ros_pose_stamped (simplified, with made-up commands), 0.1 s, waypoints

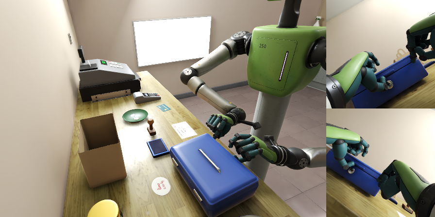R 526 83 68, 87 20 -46, 45 10 89, 0, tips 21 44 81, 17 47 124, 6 44 75, -10 41 66, -22 38 60. L 557 187 88, 84 -42 -34, -30 16 -94, 25, tips 18 -19 107, 16 -74 108, 6 -44 74, -10 -40 66, -22 -39 60. Camera 959 479 513, -43 -77 -48, -86 51 -5
right_pose: {position: {x: 0.5257, y: 0.0832, z: 0.0684}, orientation: {x: 0.534, y: 0.667, z: 0.408, w: 0.322}}
right_gripper: {position: 0.0000}
right_thumb: {thumb_x: 0.0209, thumb_y: 0.0442, thumb_z: 0.0806}
right_index: {index_x: 0.0173, index_y: 0.0471, index_z: 0.1242}
right_middle: {middle_x: 0.0061, middle_y: 0.0436, middle_z: 0.0746}
right_ring: {ring_x: -0.0095, ring_y: 0.0406, ring_z: 0.0665}
right_little: {little_x: -0.0220, little_y: 0.0385, little_z: 0.0600}
left_pose: {position: {x: 0.5569, y: 0.1873, z: 0.0877}, orientation: {x: -0.426, y: 0.699, z: -0.488, w: 0.302}}
left_gripper: {position: 0.0246}
left_thumb: {thumb_x: 0.0176, thumb_y: -0.0194, thumb_z: 0.1066}
left_index: {index_x: 0.0164, index_y: -0.0742, index_z: 0.1076}
left_middle: {middle_x: 0.0060, middle_y: -0.0438, middle_z: 0.0743}
left_ring: {ring_x: -0.0099, ring_y: -0.0402, ring_z: 0.0664}
left_little: {little_x: -0.0215, little_y: -0.0391, little_z: 0.0598}

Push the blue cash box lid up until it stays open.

right_pose: {position: {x: 0.5254, y: 0.0830, z: 0.0628}, orientation: {x: 0.541, y: 0.665, z: 0.403, w: 0.320}}
right_thumb: {thumb_x: 0.0216, thumb_y: 0.0447, thumb_z: 0.0809}
right_index: {index_x: 0.0163, index_y: 0.0509, index_z: 0.1252}
right_middle: {middle_x: 0.0061, middle_y: 0.0434, middle_z: 0.0749}
right_ring: {ring_x: -0.0095, ring_y: 0.0406, ring_z: 0.0664}
right_little: {little_x: -0.0219, little_y: 0.0384, little_z: 0.0602}
left_pose: {position: {x: 0.5559, y: 0.1875, z: 0.0897}, orientation: {x: -0.428, y: 0.699, z: -0.488, w: 0.300}}
left_gripper: {position: 0.0207}
left_thumb: {thumb_x: 0.0161, thumb_y: -0.0214, thumb_z: 0.1047}
left_index: {index_x: 0.0164, index_y: -0.0739, index_z: 0.1077}
left_middle: {middle_x: 0.0060, middle_y: -0.0438, middle_z: 0.0736}
left_ring: {ring_x: -0.0102, ring_y: -0.0403, ring_z: 0.0665}
left_little: {little_x: -0.0214, little_y: -0.0392, little_z: 0.0589}
